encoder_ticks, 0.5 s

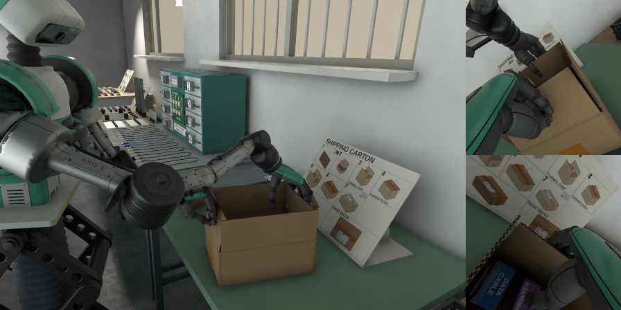R joints 62 15 -59 70 28 -69 44, 639 -41 162, 2 -1 -100, 100 6 2, 70, tips 15 4 124, 21 89 126, 3 89 126, -12 90 121, -27 91 109. L joints 28 9 -74 109 -38 -92 74, 413 -77 152, 49 3 -87, -87 -8 -49, 0, tips 15 -41 123, 22 -51 125, 4 -47 124, -13 -51 122, -28 -53 110. Torso joints 323. Base. Camera 305 -798 574, 21 93 -31, 98 -22 1
2752,2218,1375,2844,2366,1261,2547,70,15,4,124,21,89,126,3,89,126,-12,90,121,-27,91,109,2370,2150,1210,3291,1613,1003,2887,0,15,-41,123,22,-51,125,4,-47,124,-13,-51,122,-28,-53,110,323,0,0,2048

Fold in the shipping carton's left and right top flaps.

2860,2265,1192,2846,2489,1318,2641,70,15,5,124,22,88,126,4,89,125,-12,90,121,-28,94,108,2370,2151,1212,3291,1618,1003,2885,0,15,-44,123,21,-49,125,4,-50,125,-13,-51,122,-28,-53,110,323,0,0,2048
